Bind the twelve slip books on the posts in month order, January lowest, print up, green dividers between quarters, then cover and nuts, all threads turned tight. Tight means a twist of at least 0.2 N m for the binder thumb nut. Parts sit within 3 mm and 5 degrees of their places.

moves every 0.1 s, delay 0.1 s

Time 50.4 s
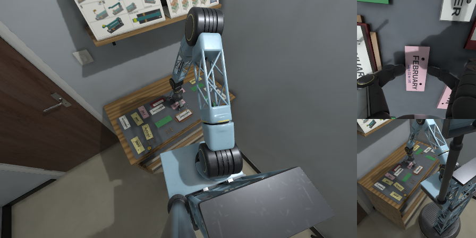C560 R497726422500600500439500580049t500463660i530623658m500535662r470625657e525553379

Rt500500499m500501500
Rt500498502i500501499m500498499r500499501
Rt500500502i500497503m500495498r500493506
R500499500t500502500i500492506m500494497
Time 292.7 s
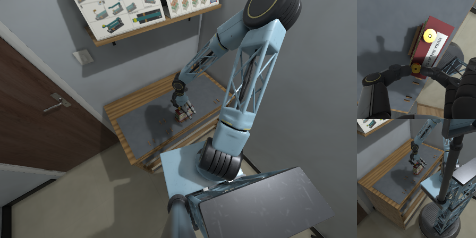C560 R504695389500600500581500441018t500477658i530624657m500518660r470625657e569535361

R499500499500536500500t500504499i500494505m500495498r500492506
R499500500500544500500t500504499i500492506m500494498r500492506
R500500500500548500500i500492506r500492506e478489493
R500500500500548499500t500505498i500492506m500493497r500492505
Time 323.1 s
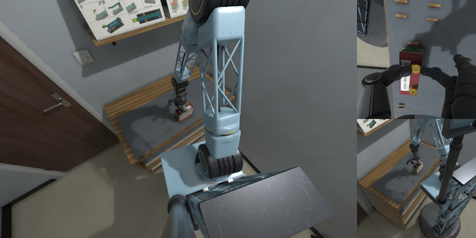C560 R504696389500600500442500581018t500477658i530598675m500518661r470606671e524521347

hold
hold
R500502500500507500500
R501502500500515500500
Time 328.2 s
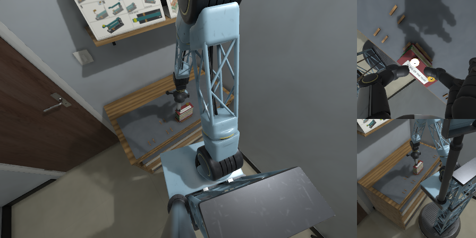C560 R506689390500600501513499599032t500471657i530624657m500527660r470625657e518517339

R521500517500456500500
R522500517500453500500
R521500517500455500500e536505513
R518502514500463500500
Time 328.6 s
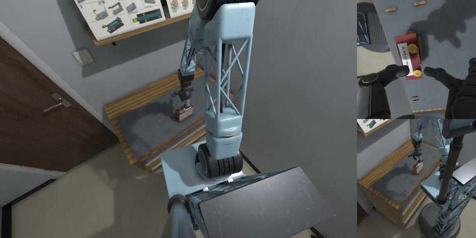C560 R515689398500600500445500584032t500471657i530624657m500527660r470625657e534519346

R514504510500473500500
R507512505500484500500
R502519502500493500500
R501518501
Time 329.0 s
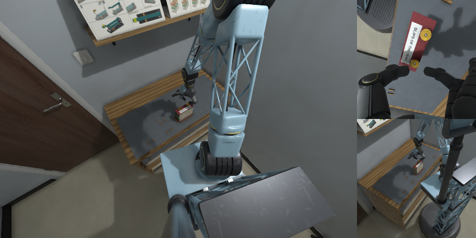C560 R520692402500600500420500560032t500471657i530624657m500527660r470625657e540523351

R500510500
R500504499
hold
hold
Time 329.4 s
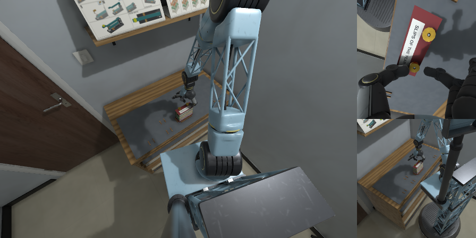C560 R520696402500600500419500559032t500471657i530624657m500527660r470625657e539524353

hold
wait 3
R501500499t500503500m500497500
R502500499t500504500m500495500
hold
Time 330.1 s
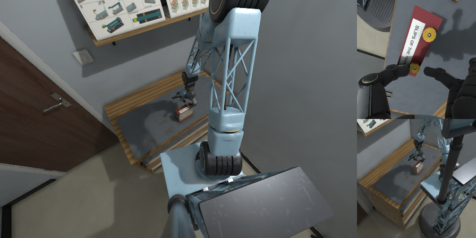C560 R520696401500600500420500559030t500473657i530624657m500526660r470625657e539524353

R500499500500501500500t500503500m500496500
R500499500500508500500t500503500m500496500
R500500500500518500500m500496500
R500500500500533500500t500503500m500496500
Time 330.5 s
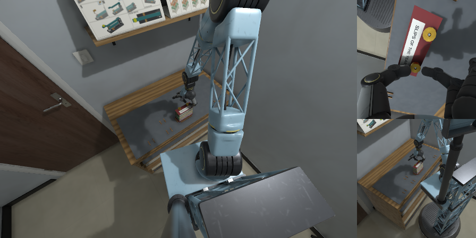C560 R520696401500600500423500563022t500476658i530624657m500521660r470625657e539524353

R500500500500547500500t500499500m500496500
R500500500500553500500m500496501
R500500500501555500500t500500499m500499500
R501500500501555499500t500504499i500498502m500497498r500497503
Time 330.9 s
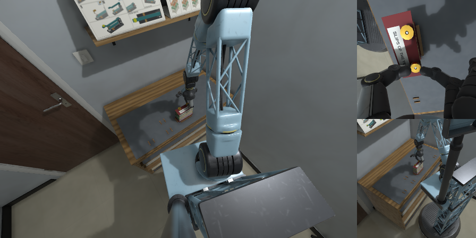C560 R521696401500600500474500596018t500476658i530624657m500517660r470625657e531524352

R501500500500554499500i500497503r500495504
R500500500500554500500t500505499i500496504m500495498r500494505
R500500500501554500500t500505498i500494505m500495498r500494505
R501501500500554500500t500506498i500493505m500494498r500495504
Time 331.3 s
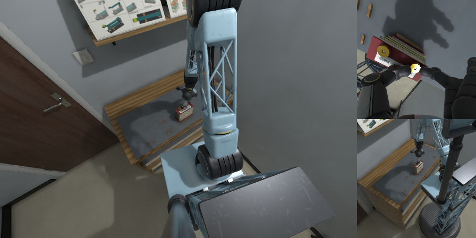C560 R521696401500600500553500585017t500476658i530622659m500517660r470620660e521524350

R501501501500554500500m500493497r500495504
R501501501500554499500t500507497i500495504r500495503
R501501501501552499500t500508496i500496503m500492496r500496503
R501501501501540499500t500509496i500496503m500491496r500497502
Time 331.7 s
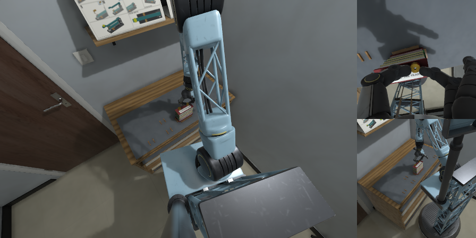C560 R521696401500600500598500520017t500476659i530615664m500516660r470614665e510525348

R501501501500525500500i500497502m500490495r500497502
R501501501500511500500t500510496i500497502r500497502
Rt500510495i500497502m500489494r500497502
R502501502
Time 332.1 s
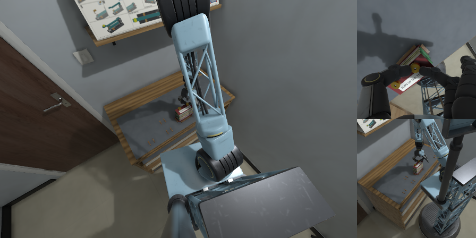C560 R521696400500600500598500478016t500476659i530611667m500516660r470611668e504526346

Rt500511495i500497502m500487494r500497502
R502501502500501500500
R502501501500507500500t500512494i500496502m500486492r500496502
R502501501500516500500
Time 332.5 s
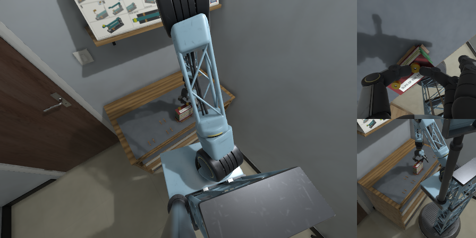C560 R521696400500600500597500476016t500476659i530608670m500516660r470607670e504526346

R501501501500532499500t500513493i500497502m500484491r500497502
R502501501500543499500i500497502r500497502
R501501501500538500500i500497502m500483490r500497502
R502501501500525500500
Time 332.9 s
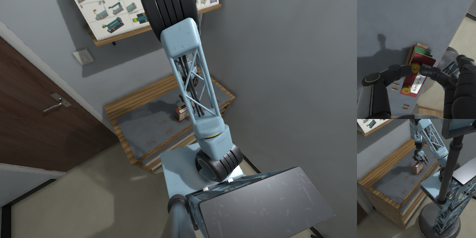C560 R521696400500600500574500433016t500477659i530604672m500516660r470603672e497528345

R502501501500512500500t500514492i500497501m500481489r500497501
Rt500515492i500497501r500497502
Ri500497502m500480488r500497502
hold
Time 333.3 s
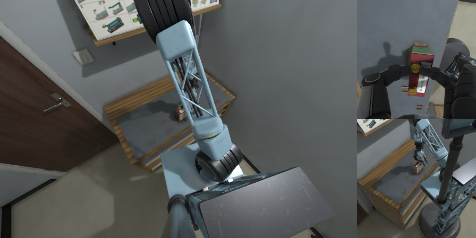C560 R521696400500600500563500422016t500477659i530600674m500516660r470600674e494530344

Rt500516491i500497502m500479487r500497501
hold
Rm500478487r500498501
Ri500498500r500498501
hold
Ri500498500
hold
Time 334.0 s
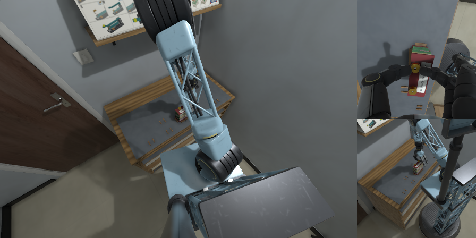C560 R521696400500600500563500422016t500477659i530594676m500516660r470596676e494530344

hold
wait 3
R502501501500508500500
R502501501500515500500
R502501501500517500500
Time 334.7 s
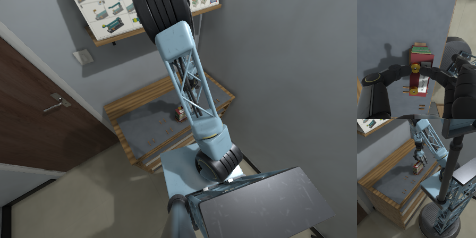C560 R521696400500600500557500418016t500477659i530594676m500516660r470596676e493530344

R503501501500516499500
R503501501500516499500
R502501500500516500500
R502502500500511500500
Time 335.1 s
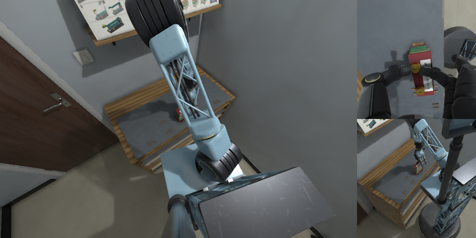C560 R521696400500600500536500407016t500477659i530594676m500516660r470596676e489532343

hold
hold
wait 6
Rt500509495m500488494
R503501501t500499500m500499500
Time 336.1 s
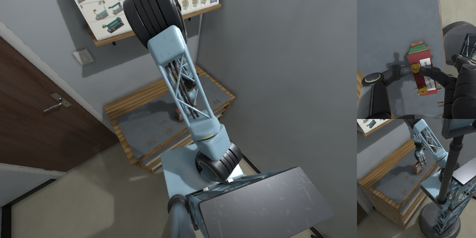C560 R520696400500600500529500404016t500477659i530594676m500516660r470596676e488532343

Rm500501500
hold
Rt500498500
Rt500498500i500502499m500502500r500502499
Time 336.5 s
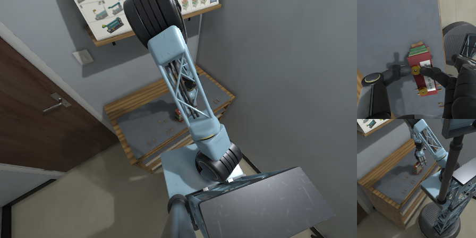C560 R521696400500600500529500404018t500476659i530594676m500517660r470596676e487532343

Rt500495500i500504498m500506500r500504498
R500500499t500494500i500516492m500509500r500516491
Rt500496500i500520489r500519489
R500500500t500498499i500516490r500518488
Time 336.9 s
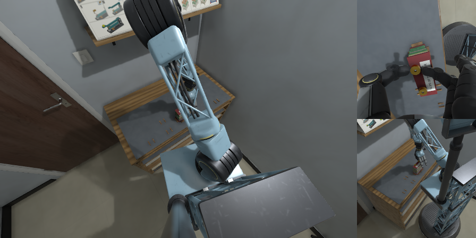C560 R521696400500600500529500404030t500471659i530608669m500525660r470609669e488532343

Rt500500499i500514490r500514490
Ri500510492r500510492
Ri500508494
Rr500502498
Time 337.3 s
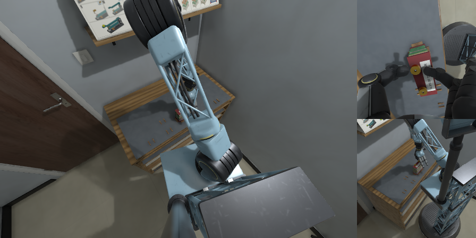C560 R521696400500600500529500404032t500471657i530621660m500527660r470623659e488532343

Ri500502498r500502498
Rr500503497
hold
Rr500504496
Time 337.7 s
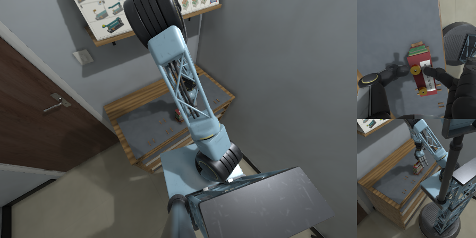C560 R521696400500600500529500404032t500471658i530621660m500527660r470622660e488532343

Ri500503497
R500497500t500497500i500503497m500504500
R500493500t500493500m500507500
R499483501t500490504i500503497m500510504
R497468504i500503497
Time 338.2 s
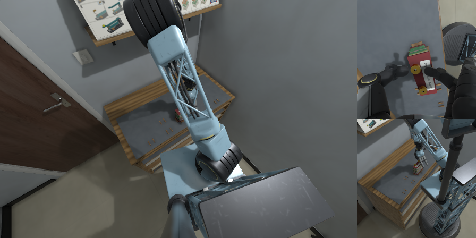C560 R521695400500600500529500404037t500469657i530619662m500530660r470622659e488532342

R492456511i500503497
R486451519t500498501i500503497
R485452521i500503497
R488456517
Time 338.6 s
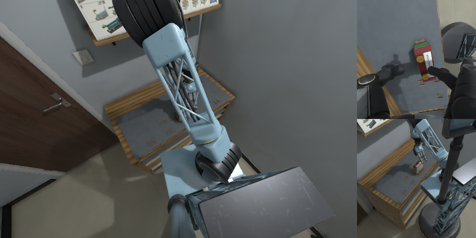C560 R518678405500600500529500404052t500461661i530617664m500537664r470622659e487525332

R494467509i500505496
R498482504t500499501i500506495
R499494501
Ri500505496
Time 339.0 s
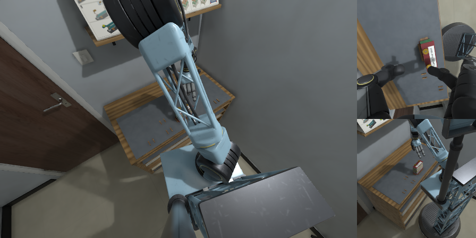C560 R515664409501600500529500404053t500461662i530618663m500537664r470622659e487521325

Ri500505496
Ri500505496
Ri500503497
hold
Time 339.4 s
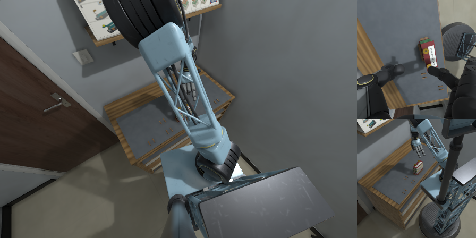C560 R514664409501600500529500404053t500460663i530622659m500537664r470622659e487521324

Ri500502498
hold
hold
hold
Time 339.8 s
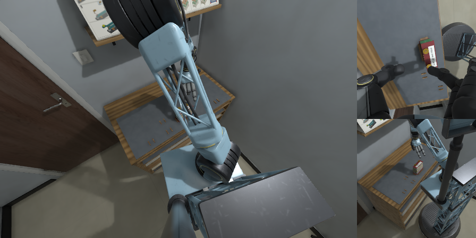C560 R514664409501600500529500404053t500460663i530624657m500537664r470622659e487521324

hold
hold
hold
hold
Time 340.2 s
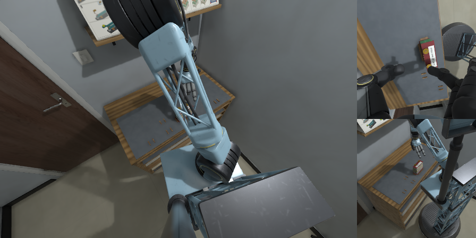C560 R514664409501600500529500404053t500460663i530625657m500537664r470622659e487521324

hold
hold
hold
hold
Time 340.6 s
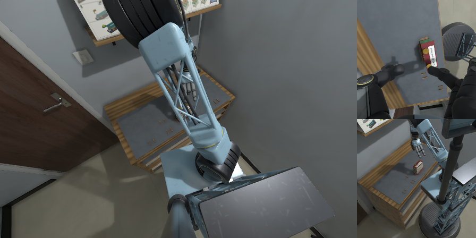C560 R514664409501600500529500404053t500460663i530625657m500537664r470622659e487521324

done
